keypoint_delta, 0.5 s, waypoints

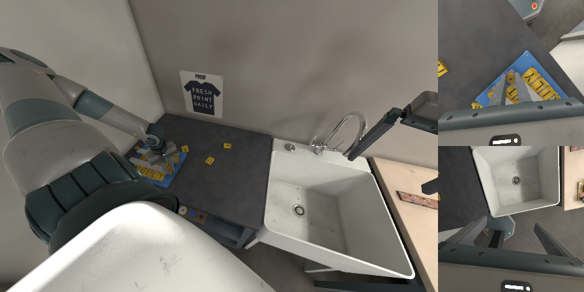R 391 289 183, 0 100 0, 78 0 -63, 128. L -259 657 417, 0 100 1, -81 1 -59, 22. Base. Head 39 48. Camera 705, 0 75 67, 100 0 0

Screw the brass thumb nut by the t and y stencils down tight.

R500500500 L500500499507500544493500457 B500500500
